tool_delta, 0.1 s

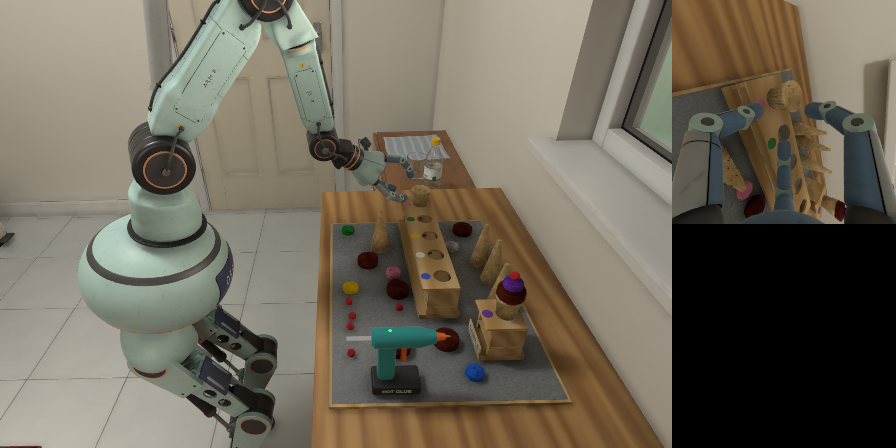R 153 573 1024, 77 61 19, 55 -49 -67, 55, tips 0 -35 146, 31 18 146, -31 18 146. Base. Camera 1487, -2 56 83, 100 3 0

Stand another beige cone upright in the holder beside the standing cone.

R484502485525484479494t500503499i498498500m502498500 B500500500
